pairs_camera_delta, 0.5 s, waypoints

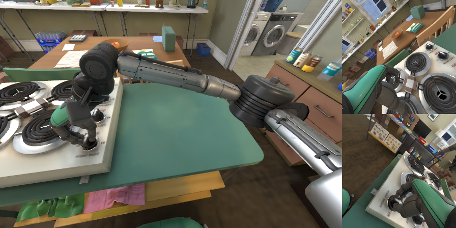R -228 65 332, -3 71 71, -99 9 -14, 8, tips 15 36 124, 23 59 125, 6 59 125, -10 43 56, -22 42 51. L -451 -83 282, -4 68 73, 17 72 -67, 96, tips 15 12 123, 21 -106 124, 4 -106 125, -13 -107 122, -28 -104 102. Base. Head -10 33. Camera 1192, 4 -68 -73

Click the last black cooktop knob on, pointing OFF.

R: position x=+0 y=+7 z=+7 rotation rx=+0.3 ry=+0.0 rz=-0.3 grip=-8 thumb thumb_x=+1 thumb_y=+14 thumb_z=-5 index index_x=-1 index_y=-8 index_z=-3 middle middle_x=+0 middle_y=-5 middle_z=-3 ring ring_x=+0 ring_y=+0 ring_z=+0 little little_x=+0 little_y=+0 little_z=+0 | L: position x=-1 y=+0 z=-1 rotation rx=+0.2 ry=+0.0 rz=+0.0 | base forward=+0 left=+0 turn_left=+0.0 | head pan=+0.4 tilt=-0.7
